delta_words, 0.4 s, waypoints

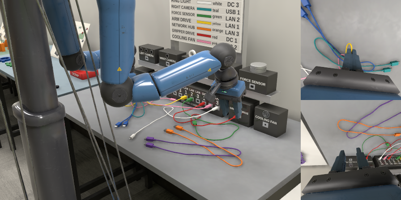R 244 478 1038, 21 94 27, -80 1 60, 34. L -147 595 1521, -12 99 -7, -53 -1 85, 3. Base. Camera 654, -2 38 93, 100 5 0

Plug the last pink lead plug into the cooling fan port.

R right 0 L right 15 up 1 near 28 cw 17 close 3 B500500500
